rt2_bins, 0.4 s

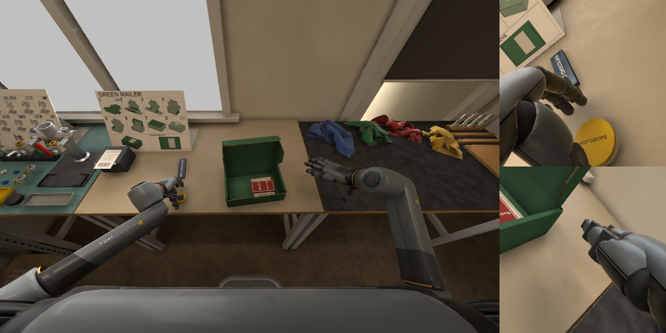R 472 -283 913, 10 3 -99, 90 42 10, 28, tips 58 103 74, 33 143 97, 6 152 102, -22 144 97. L 465 306 835, 0 0 -100, -99 -14 0, 87, tips 17 5 124, 28 -98 125, 6 -99 125, -17 -98 121. Base. Head 0 52. Camera 125 0 1468, 62 0 -79, 0 -100 0

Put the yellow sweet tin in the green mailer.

0 128 128 128 128 128 128 180 128 128 128 128 128 128 128 128 128 128 128 128 127 128 120 128 128 128 25 128 128 128 128 128 128 128 128 128 128 128 128 128 128 128 128 128
